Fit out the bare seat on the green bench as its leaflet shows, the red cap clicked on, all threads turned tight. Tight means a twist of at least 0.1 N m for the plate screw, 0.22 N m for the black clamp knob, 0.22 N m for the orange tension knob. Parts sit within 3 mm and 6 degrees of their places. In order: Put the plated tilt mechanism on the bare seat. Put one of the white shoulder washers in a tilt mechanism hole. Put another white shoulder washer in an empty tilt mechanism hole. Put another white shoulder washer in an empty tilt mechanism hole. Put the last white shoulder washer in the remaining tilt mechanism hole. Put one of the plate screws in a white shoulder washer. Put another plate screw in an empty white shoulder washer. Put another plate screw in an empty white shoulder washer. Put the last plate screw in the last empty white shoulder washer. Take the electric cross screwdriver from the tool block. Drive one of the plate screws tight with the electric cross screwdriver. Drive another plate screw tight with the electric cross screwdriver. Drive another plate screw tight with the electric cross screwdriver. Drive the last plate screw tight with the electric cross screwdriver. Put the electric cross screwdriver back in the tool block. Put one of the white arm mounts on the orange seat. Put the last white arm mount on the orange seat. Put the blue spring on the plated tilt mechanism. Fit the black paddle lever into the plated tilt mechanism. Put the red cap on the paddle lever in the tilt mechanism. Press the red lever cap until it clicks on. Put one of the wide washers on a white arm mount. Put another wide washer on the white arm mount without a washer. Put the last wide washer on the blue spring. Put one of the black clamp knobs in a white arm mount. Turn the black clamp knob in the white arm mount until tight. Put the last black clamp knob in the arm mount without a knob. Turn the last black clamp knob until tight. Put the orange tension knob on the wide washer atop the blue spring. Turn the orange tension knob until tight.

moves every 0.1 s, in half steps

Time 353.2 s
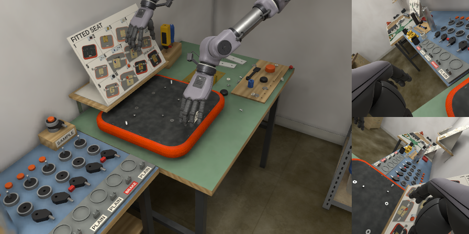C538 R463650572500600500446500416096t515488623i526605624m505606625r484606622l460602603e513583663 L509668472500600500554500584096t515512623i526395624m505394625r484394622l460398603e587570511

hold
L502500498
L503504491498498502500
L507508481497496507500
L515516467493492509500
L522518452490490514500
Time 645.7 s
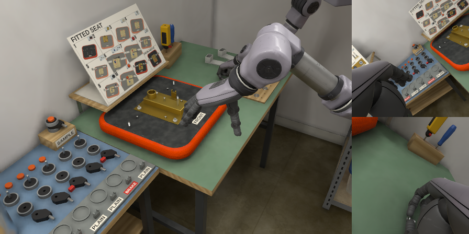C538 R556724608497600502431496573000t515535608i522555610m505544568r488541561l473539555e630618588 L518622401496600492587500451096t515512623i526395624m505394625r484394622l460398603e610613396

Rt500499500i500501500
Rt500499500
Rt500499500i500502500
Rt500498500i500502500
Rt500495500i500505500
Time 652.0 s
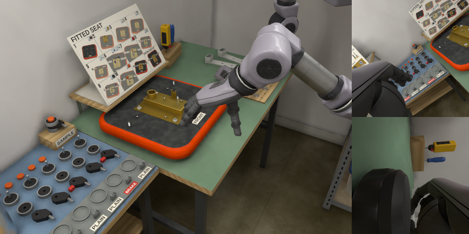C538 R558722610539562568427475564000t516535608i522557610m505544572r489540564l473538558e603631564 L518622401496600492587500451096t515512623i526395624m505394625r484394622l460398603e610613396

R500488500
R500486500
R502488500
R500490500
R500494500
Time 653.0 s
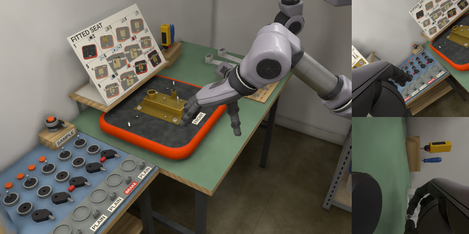C538 R557716609539562568427475564000t516535608i522557610m505544572r489540564l473538558e609630565 L518622401496600492587500451096t515512623i526395624m505394625r484394622l460398603e610613396

R494448489494496503500
R486442476489490506500
R475454464481484509500
R467470453476480512500
R464482447474478513500
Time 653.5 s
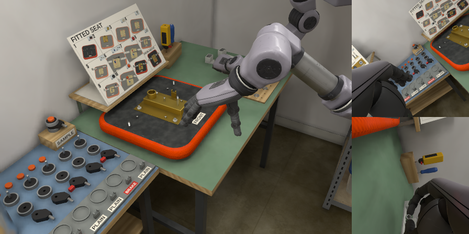C538 R551705600526575561421479558000t516535608i522557610m505544572r489540564l473538558e623627566 L518622401496600492587500451096t515512623i526395624m505394625r484394622l460398603e610613396

R464486447471478511500
R465490449471478511500
R464490447469478511500
R464492447469480509500
R463492450469480507500
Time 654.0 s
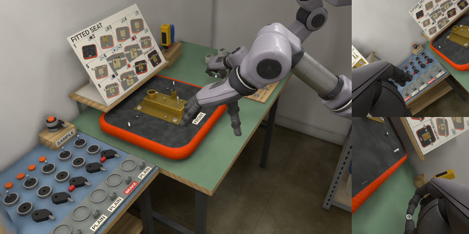C538 R541703585508590542413486546000t516535608i522557610m505544572r489540564l473538558e629624564 L518622401496600492587500451096t515512623i526395624m505394625r484394622l460398603e610613396

R463492450469480507500
R463492450469480507500
R463494450468480505500
R463494450468482505500
R461496450468482503500
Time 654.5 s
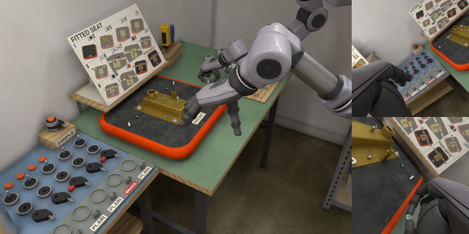C538 R530701571497599515406492533000t516535608i522557610m505544572r489540564l473538558e629624563 L518622401496600492587500451096t515512623i526395624m505394625r484394622l460398603e610613396

R461498450468482503500
R461498450468482502500
R463498452467484500500
R461498450467484500500
R461500452469484499500
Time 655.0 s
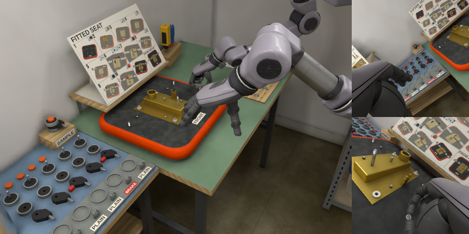C538 R519701556496599485402499519000t516535608i522557610m505544572r489540564l473538558e623627563 L518622401496600492587500451096t515512623i526395624m505394625r484394622l460398603e611613396

R461502450467484498500
R461504452469486497500
R466506457473488497500
R471508464477490496500
R480508477483494497500
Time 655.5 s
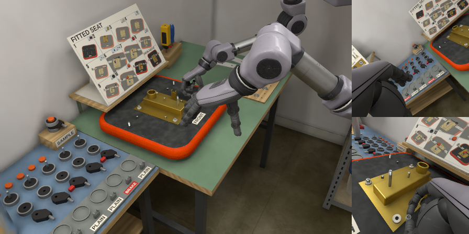C538 R510702544502592461400505507000t516535608i522557610m505544572r489540564l473538558e611630565 L518622401496600492587500451096t515512623i526395624m505394625r484394622l460398603e610613396

R489508486489496498500
R495506493494498499500
R497504496
hold
hold
hold
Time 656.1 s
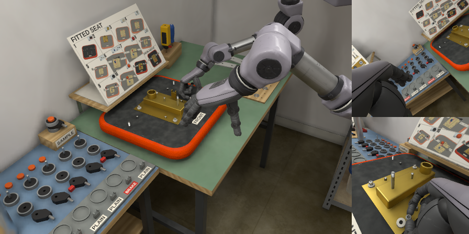C538 R509703542503591458400505505000t516535608i522557610m505544572r489540564l473538558e608630566 L518622401496600492587500451096t515512623i526395624m505394625r484394622l460398603e610613396

R500506490
R501510482
R501510484
R501510494
R500508500
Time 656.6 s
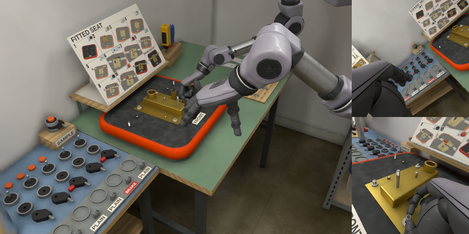C538 R509706539503591458400505506000t516535608i522557610m505544572r489540564l473538558e608631563 L518622400496600492587500451096t515512623i526395624m505394625r484394622l460398603e610613396

R500506500
hold
hold
hold
R500504500
R500506500
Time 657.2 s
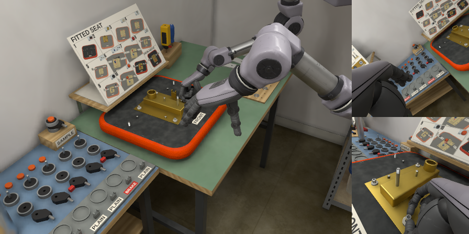C538 R509707539503591458400505506000t516535608i522557610m505544572r489540564l473538558e607631563 L518622401496600492587500451096t515512623i526395624m505394625r484394622l460398603e610613396

R498506498
R498506498
R500504500
hold
Rt499501500
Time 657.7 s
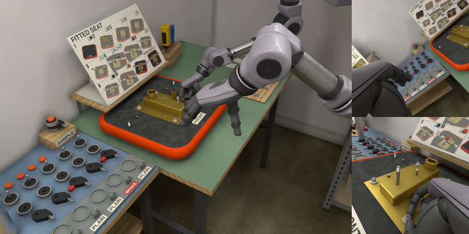C538 R509708539503591458400505506000t516535608i522557610m505544572r489540564l473538558e607631563 L518622401496600492587500451096t515512623i526395624m505394625r484394622l460398603e610613396

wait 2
Rt501500500i500499500
Ri500501500
Rt501499500
Rt500498500i500501500
Ri500502500
Rt500496500i500504500
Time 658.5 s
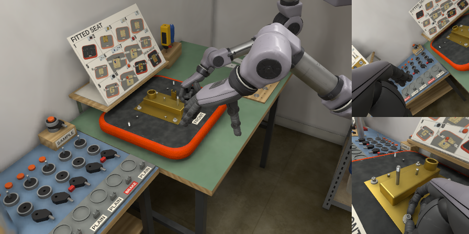C538 R509708539503591458400505506002t516534608i522559610m505544572r489540564l473538558e607631563 L518622401496600492587500451096t515512623i526395624m505394625r484394622l460398603e611613396

Ri500505500
Rt500498500i500505500
hold
Ri500501500m500500501r500500501l500500501
Rt500499500i500499500
Rm500500502
Rr500500501
hold
R500498500
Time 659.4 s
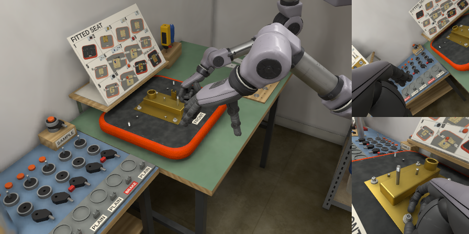C538 R509708539503591458400505506008t516530608i522563610m505544574r489540566l473538559e607631563 L518622401496600492587500451096t515512623i526395624m505394625r484394622l460398603e611613396

R498484502
R497466509
R493454530506504499500
R487452553510508500500
R481450568512510500500
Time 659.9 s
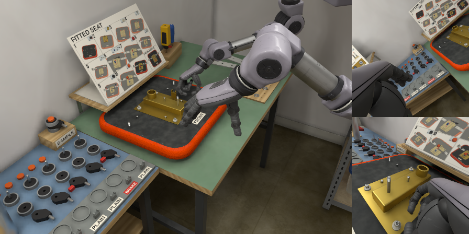C538 R507699546501592461401505509008t516530608i522563610m505544574r489540566l473538559e609630567 L518622400496600492587500451096t515512623i526395624m505394625r484394622l460398603e611613396

R481452576514510500500
R479452581514512500500
R479458579514512500500
R482466572514510500500
R485472564512510500500
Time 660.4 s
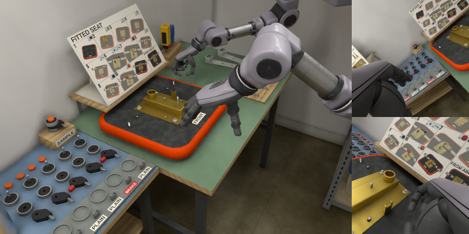C538 R502687567499596473402504519008t516530608i522563610m505544574r489540566l473538559e608627582 L518622401496600493587500451096t515512623i526395624m505394625r484394622l460398603e611613396

R488482549510508500500
R492492534506506499500
R495498517504502499500
hold
hold
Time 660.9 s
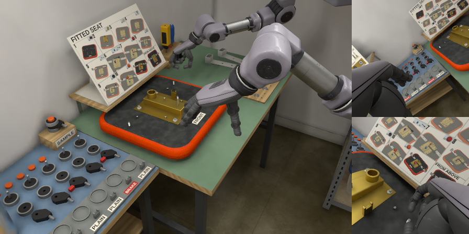C538 R500685575498598478403503524008t516530608i522563610m505544574r489540566l473538559e606626588 L518622401496600492587500451096t515512623i526395624m505394625r484394622l460398603e611613396

hold
hold
Rt500499501i500501502
Rt499494507i501510510m500501511
Rt499478516i502526516m500514535
Rt499465514i503536512m500537547
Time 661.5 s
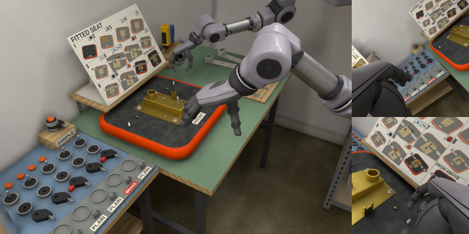C538 R500685575498598478403503524034t515517621i524582624m505549599r489540566l473538559e606626588 L518622401496600492587500451096t515512623i526395624m505394625r484394622l460398603e610613396

Rt501468508i503530504m500557537
Rt501479500i501514499m500548516
Rt501490498i501505498m500528502
Rt500496499m500510499
hold
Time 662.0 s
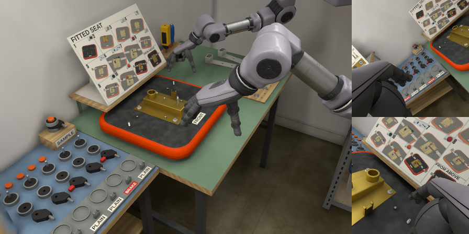C538 R500685575498598478403503524096t515488623i526602626m505605625r489540566l473538559e606626588 L518622401496600492587500451096t515512623i526395624m505394625r484394622l460398603e610613396

hold
R496490523502504500500i500502499m500499500
R490478548504508499500t500504501i500499500m500496500
R482466574506510499500t500507502i500496500m500493500
R477460589506514499500t500510501i499494499m500490500
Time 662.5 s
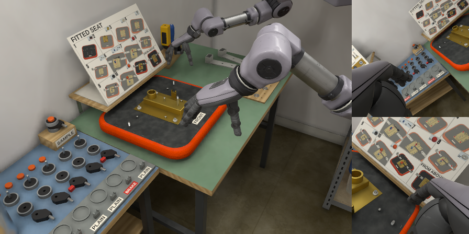C538 R498680586497598481404503530090t515493624i525595627m505600625r489540566l473538559e604622597 L518622401496600492587500451096t515512623i526395624m505394625r484394622l460398603e611613396

R476458596506516499500t500511500i500496498m500489500
R477458599508516499500t500510500m500489500
R477458599508514499500t499509500i500497499m500495500
R475458602508514499500t499504500i500496500m500495500
R475460602510516496500t500504500i499495500m500496500
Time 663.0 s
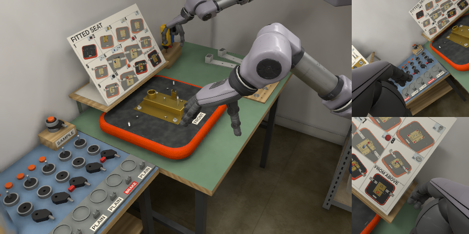C538 R492668614497599488410502543067t515506625i524589625m505588625r489540566l473538559e597606620 L518622401496600493587500451096t515512623i526395624m505394625r484394622l460398603e611613396

R475460600510516496500t501500500i500499500m500499500
R473462602508516499500t500501500i500499500m500499500r500500499
R473464604508516499500t500501500i500498500m500499500r500500501
R475468602508516497500t499500500i500499500r500500499
R477470599508516497500i500499500r500500501
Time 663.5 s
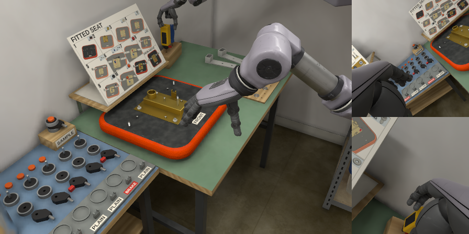C538 R485659641498600495417501556064t515507625i524586625m505586625r489540566l473538559e587589632 L518622401496600492587500451096t515512623i526395624m505394625r484394622l460398603e611613396

R477478591508514497500t500501500i500499500m500499500r500500499
R481490578508512497500
R487506553506510497500t500499500r500500501
R493514530t500501500m500501500r500500501
R498514511
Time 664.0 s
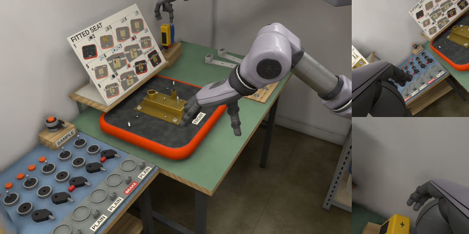C538 R481658657500600499422501563063t515508625i524585625m505585625r489540566l473538559e580590630 L518622400496600492587500451096t515512623i526395624m505394625r484394622l460398603e611613396

R499508504t500501500
R498504502
hold
R500500500
hold
R500500500
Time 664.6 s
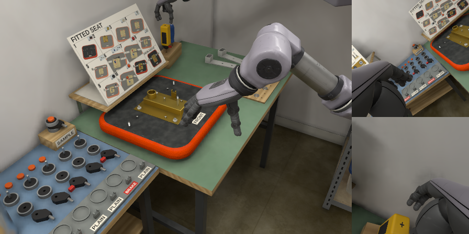C538 R481659658500600499422501563062t515508625i524585625m505586625r489540566l473538559e580592629 L518622401496600492587500451096t515512623i526395624m505394625r484394622l460398603e610613396

R500506500500494500500
R500510500502484500500
R500514502502478500500
R498514502500478502500
R498516502500476502500
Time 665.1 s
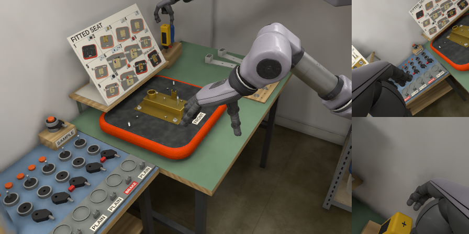C538 R481662658500600500413500549062t515508625i524585625m505586625r489540566l473538559e580592629 L518622401496600492587500451096t515512623i526395624m505394625r484394622l460398603e611613396

R500518500500476500500
R500524500500482500500
R498532500500490500500
R500536500500496500500
R500534500500498500500
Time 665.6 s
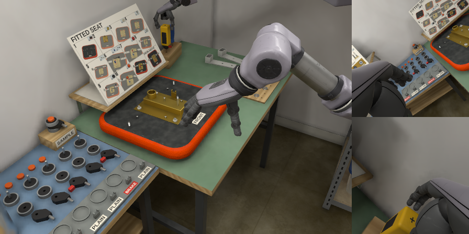C538 R481670658500600500408500539062t515508625i524585625m505586625r489540566l473538559e578597626 L518622400496600492587500451096t515512623i526395624m505394625r484394622l460398603e610613396

R500530502
R498526500
R500516498
R500504500
hold
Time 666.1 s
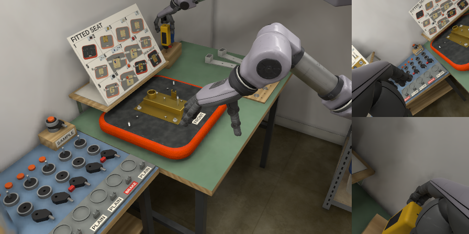C538 R481674658500600501408500538062t515508625i524585625m505586625r489540566l473538559e576600622 L518622401496600492587500451096t515512623i526395624m505394625r484394622l460398603e610613396

hold
Ri500498500m500498500
Rt500504500i500495500m500495500
Rm500495500
Rt500504500i500495500m500495500
Rt500504500i500495500m500495500
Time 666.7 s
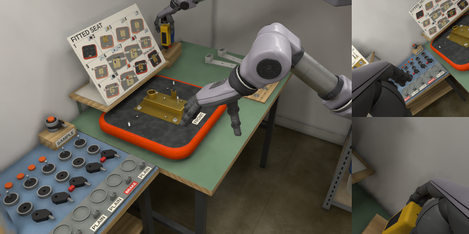C538 R481674658500600500408500538054t515512625i524580625m505581625r489540566l473538559e576601622 L518622401496600492587500451096t515512623i526395624m505394625r484394622l460398603e611613396

Ri500495500m500495500
Rt500504500i500495500m500495500
Rt500504500i500495500m500495500
Rt500504500i500495500m500495500
Rt500505500i500495500m500495500
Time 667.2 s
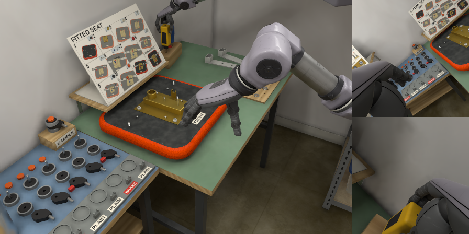C538 R481674658500600500408500538041t515517625i523573625m505573626r489540566l473538559e576601622 L518622401496600492587500451096t515512623i526395624m505394625r484394622l460398603e611613396

Rt500501500i500498500m500498500
Rt501515497i500494499m500494498r500500498l500500499
Rt502530492i499487497m500487495r500500497l500500498
Rt504540485i498481494m500481492r500500497l500500497
Rt504538486i498480494r500500497
Rt504539486i498478494m500479492r500500497l500500498
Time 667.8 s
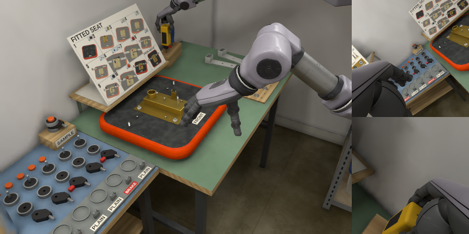C538 R481674658500600500408500539036t515521624i523571625m505572625r489540563l473538556e576601622 L518622401496600492587500451096t515512623i526395624m505394625r484394622l460398603e610613396

Rr500500497l500500498
Rr500500497l500500498
hold
R500498500t505539485i498479493r500501497l500501498
R500486500
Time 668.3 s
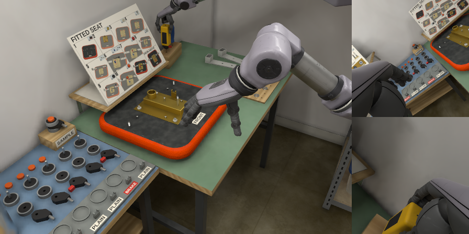C538 R481674658500600500408500539036t514520624i523571626m505571625r489540558l473538554e577600622 L518622400496600492587500451096t515512623i526395624m505394625r484394622l460398603e610613396

R500470500
R498444502r500501499l500501498
R500426500
R505418483
R511424458r500501499l500501499
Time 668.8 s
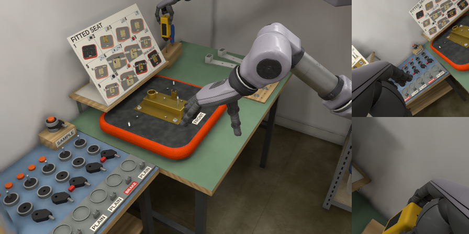C538 R481660657500600501408499539036t514520624i523570625m505571625r488542557l472539551e581587632 L518622401496600493587500451096t515512623i526395624m505394625r484394622l460398603e611613396

R520446426
R526470406498502500500
R529482396
R528486394498502498500
R528486392e508508501
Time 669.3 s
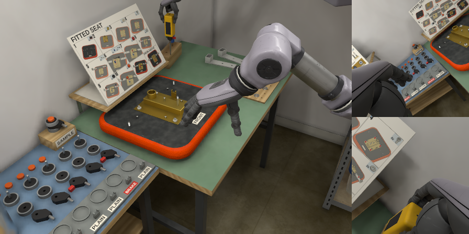C538 R488651633500600501408499540036t514520624i523570625m505571625r488543556l472540550e581563641 L518622401496600493587500451096t515512623i526395624m505394625r484394622l460398603e611613396

R531486395e546588482
R530486393498502500500e562638461
R527488396500502500500e554656434
R528486392500502500500
R527484396500502500500t506540485
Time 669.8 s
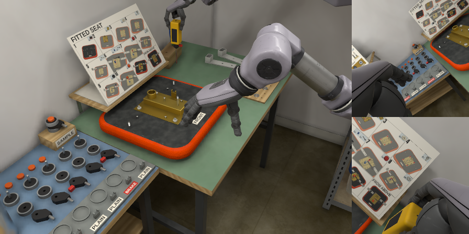C538 R496648604500600501409499542036t514520624i523570625m505571625r488543556l472540550e594596628 L518622400496600492587500451096t515512623i526395624m505394625r484394622l460398603e610613396

R526482402500504500500
R521486419500506498500
R511494459500506498500
R500502500500504500500
R496502515
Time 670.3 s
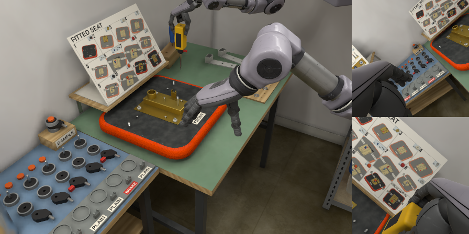C538 R500646589500600501411500546036t515520624i523570625m505571625r488543556l472540550e597619603 L518622400496600492587500451096t515512623i526395624m505394625r484394622l460398603e610613396

hold
hold
hold
hold
hold
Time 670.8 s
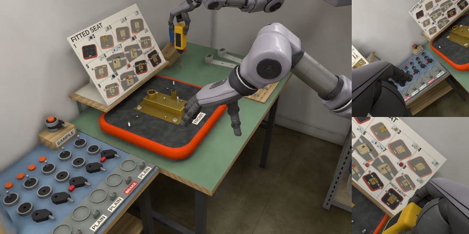C538 R500646590500600500411499546036t515520624i523570625m505571625r488543556l472540550e597619604 L518622401496600492587500451096t515512623i526395624m505394625r484394622l460398603e610613396

B496500500
B484499500
B468499500
R507500503 B455500499
B446500499
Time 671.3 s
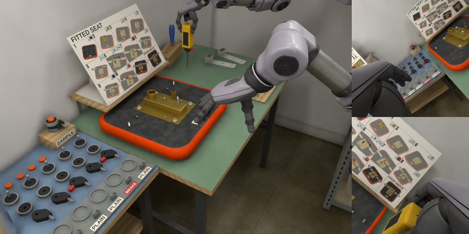C538 R511646592500600500411500546036t515520624i523570625m505571625r488543556l472540550e609619606 L529622403496600492587500451096t515512623i526395624m505394625r484394622l460398603e622613399

B444500499
B449499499
B460499499
B476500500
hold
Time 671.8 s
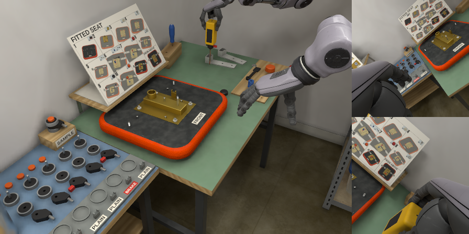C538 R535646599500600501411500546036t515520624i523570625m505571625r488543556l472540550e632619612 L553623409496600492587500451096t515512623i526395624m505394625r484394622l460398603e645613404

hold
hold
hold
hold
hold
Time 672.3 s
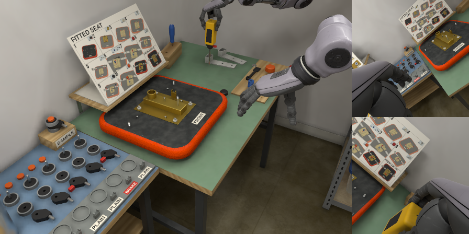C538 R534646598500600500411499546036t515520624i523570625m505571625r488543556l472540550e632619612 L552622409496600492587500451096t515512623i526395624m505394625r484394622l460398603e644613404

hold
R500504500e500506502 L500506500e500506500
R500518500e500520502 L500520500e500520500
R500534500e500534500 L500536500e500536500
R500546500e502544498 L500548500e503544504
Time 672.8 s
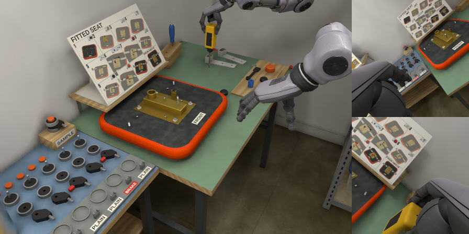C538 R534652598500600500411500546036t515520624i523570625m505571625r488543556l472540550e632623612 L552628409496600492587500451096t515512623i526395624m505394625r484394622l460398603e645617404

R500550500e503546495 L500554500e503548506
R500546500e502542498 L500548500e503544504
R498540500e500540500 L500542500e500542502
R498534500e498538502 L500536500e500540500
R498526500e495536509 L498528500e497536494
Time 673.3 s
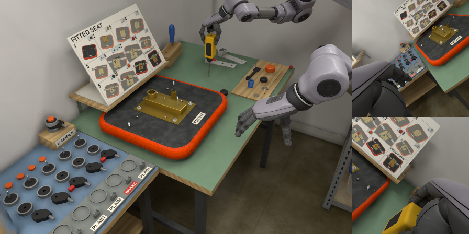C538 R534663598500600500411500546036t515520624i523570625m505571625r488543556l472540550e632634611 L552640409496600492587500451096t515512623i526395624m505394625r484394622l460398603e645629405

Re495524509 Le495522493
L500502500
hold
hold
hold
R484484491
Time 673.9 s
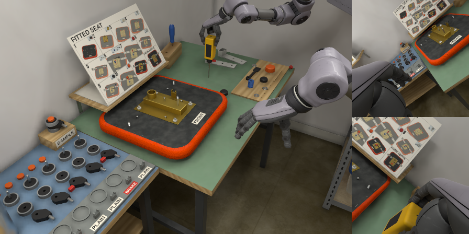C538 R534664598500600500411499546036t515520624i523570625m505571625r488543556l472540550e632637612 L552641409496600492587500451096t515512623i526395624m505394625r484394622l460398603e645632404

R466468480500502500500
R437460466
R421462457500502500500
R412464448500504500500
R407468443
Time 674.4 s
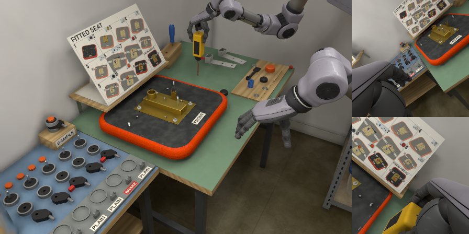C538 R517656589500600500412500548036t515520624i523570625m505571625r488543556l472540550e610645589 L552641409496600492587500451096t515512623i526395624m505394625r484394622l460398603e645632404

R407472443500504500500
R407476445
R405478445502504500500
R405482445
R405486445500504502500
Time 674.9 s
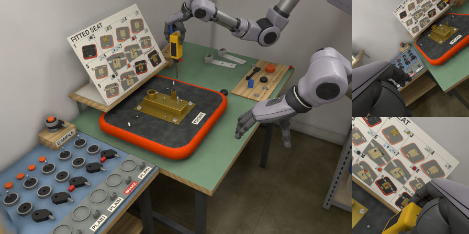C538 R492650574501600500414501551036t515520624i523570625m505571625r488543556l472540550e585639564 L552641409496600492587500451096t515512623i526395624m505394625r484394622l460398603e645632404

R408492447
R417502452500504502500
R430510459
R453516474
R476518488
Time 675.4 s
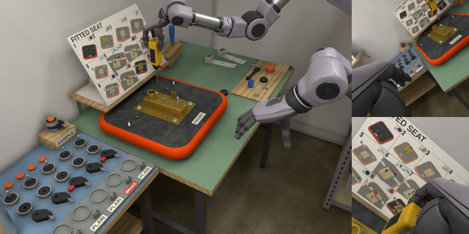C538 R472651562501600500415501553036t515520624i523570625m505571625r488543556l472540550e570627553 L552641409496600492587500451096t515512623i526395624m505394625r484394622l460398603e645632404

R489518496
hold
R496500501
hold
R500500500500502500500
